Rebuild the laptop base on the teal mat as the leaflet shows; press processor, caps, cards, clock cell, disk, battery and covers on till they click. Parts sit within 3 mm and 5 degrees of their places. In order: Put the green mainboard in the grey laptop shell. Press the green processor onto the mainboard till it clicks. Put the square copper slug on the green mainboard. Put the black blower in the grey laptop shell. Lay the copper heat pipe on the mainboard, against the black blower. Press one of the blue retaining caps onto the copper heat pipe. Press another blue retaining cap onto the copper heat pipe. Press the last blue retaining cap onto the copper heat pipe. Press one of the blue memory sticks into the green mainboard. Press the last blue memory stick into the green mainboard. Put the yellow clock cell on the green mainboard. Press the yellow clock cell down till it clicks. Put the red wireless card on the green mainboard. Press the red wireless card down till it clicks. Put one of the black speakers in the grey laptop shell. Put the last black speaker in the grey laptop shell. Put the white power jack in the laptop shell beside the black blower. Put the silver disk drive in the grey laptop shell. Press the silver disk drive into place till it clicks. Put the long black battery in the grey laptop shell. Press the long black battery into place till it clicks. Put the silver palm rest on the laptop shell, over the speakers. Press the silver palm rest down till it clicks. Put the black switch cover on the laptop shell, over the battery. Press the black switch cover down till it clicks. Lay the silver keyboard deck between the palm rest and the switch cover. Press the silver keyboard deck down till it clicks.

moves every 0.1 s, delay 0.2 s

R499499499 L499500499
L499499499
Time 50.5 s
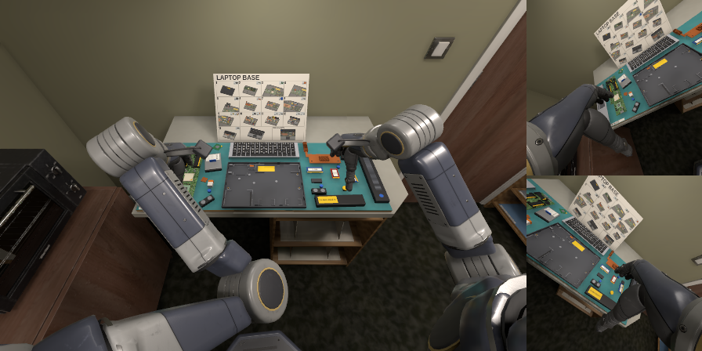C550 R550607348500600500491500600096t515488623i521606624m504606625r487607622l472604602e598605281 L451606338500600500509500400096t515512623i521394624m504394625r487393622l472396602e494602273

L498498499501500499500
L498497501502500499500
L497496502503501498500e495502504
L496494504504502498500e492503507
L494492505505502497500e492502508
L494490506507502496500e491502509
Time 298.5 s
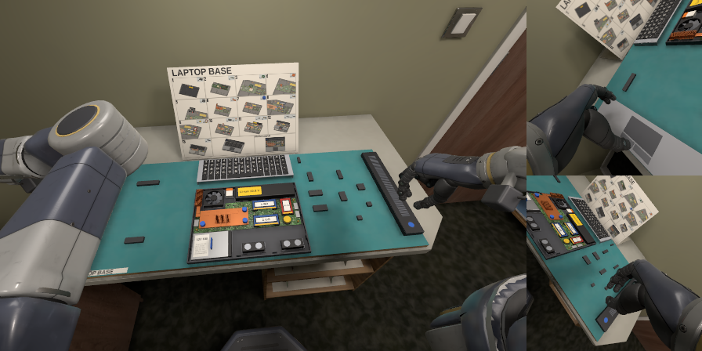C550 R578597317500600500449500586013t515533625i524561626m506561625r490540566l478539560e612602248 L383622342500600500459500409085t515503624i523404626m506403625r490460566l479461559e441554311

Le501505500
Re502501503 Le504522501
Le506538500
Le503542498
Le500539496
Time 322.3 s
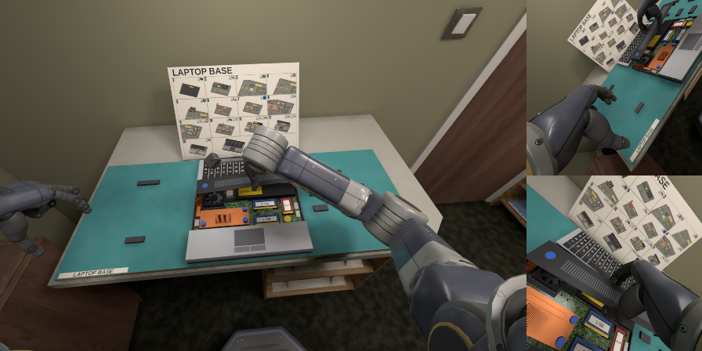C550 R489622352501600500488500599047t516514624i524576626m506576625r490542557l478541551e563601307 L403596300500600500466500406080t514501625i524406626m507405625r490460566l479461560e382591216

R500505499501501500500
hold
hold
hold
hold
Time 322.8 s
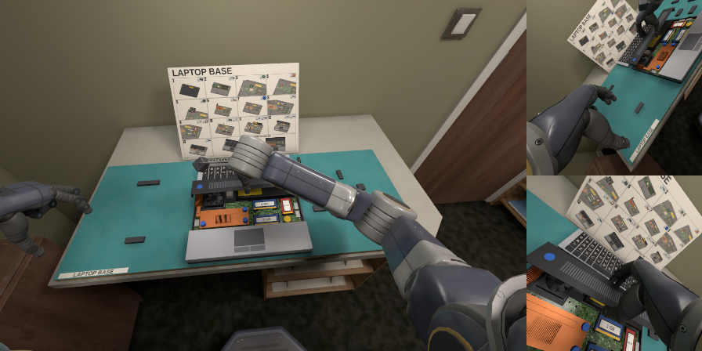C550 R487624352501600501491500600047t515514624i524576626m506576625r490542557l478541551e561601308 L403596300500600500466500406080t514501625i524406626m507405625r490460566l479461560e382592216

hold
hold
R502499500
hold
hold
hold
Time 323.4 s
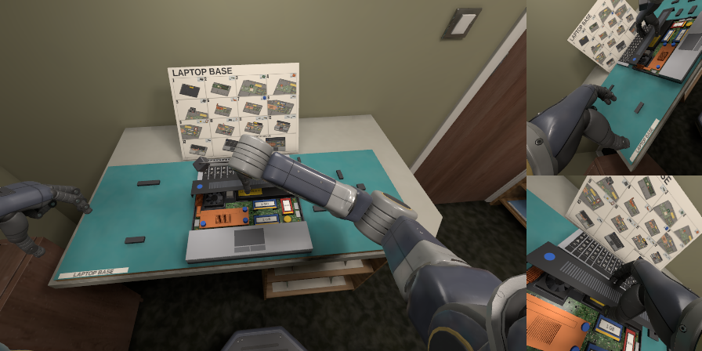C550 R488624352501600501491500600047t515514624i524576626m506576625r490542557l478541551e562601308 L403596300500600500466500406080t514501625i524406626m507405625r490460566l479461560e382592216

R500504500499500501500
R499509501
R500512501
R501511499
R501508499
R501505499
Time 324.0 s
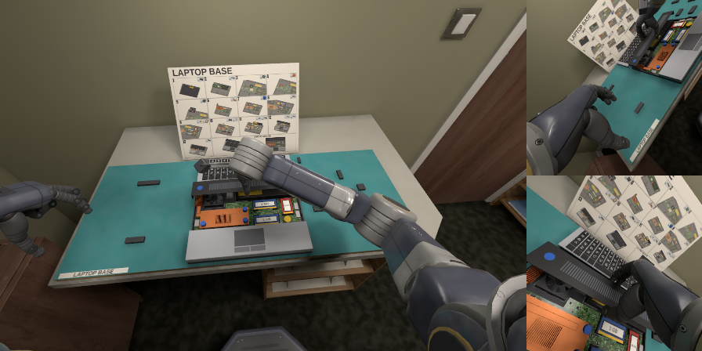C550 R487628352500600499491501600047t515514624i524576626m506576625r490542557l478541551e562603306 L403596300500600500466500406080t514501625i524406626m507405625r490460566l479461560e382592216

R501503499
hold
R503500499
R504500499
R503500499500499501500
